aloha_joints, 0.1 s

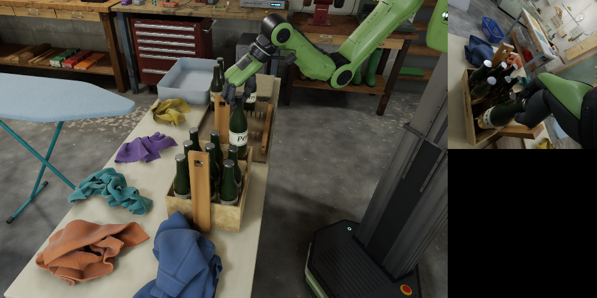R joints 30 7 98 -94 -11, 602 -232 332, -4 -22 -97, 100 8 -6, 21, tips 15 28 124, 25 64 125, 7 63 125, -10 43 55. Torso joints 931. Base. Camera 966 481 773, -32 -72 -61, -92 40 1
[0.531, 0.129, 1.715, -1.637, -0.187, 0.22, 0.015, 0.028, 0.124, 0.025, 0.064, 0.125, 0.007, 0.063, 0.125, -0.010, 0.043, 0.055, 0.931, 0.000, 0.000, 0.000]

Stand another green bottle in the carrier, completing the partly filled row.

[0.525, 0.083, 1.709, -1.575, -0.265, 0.06, 0.018, 0.057, 0.112, 0.022, 0.048, 0.120, 0.006, 0.049, 0.118, -0.010, 0.043, 0.055, 0.931, 0.000, 0.000, 0.000]
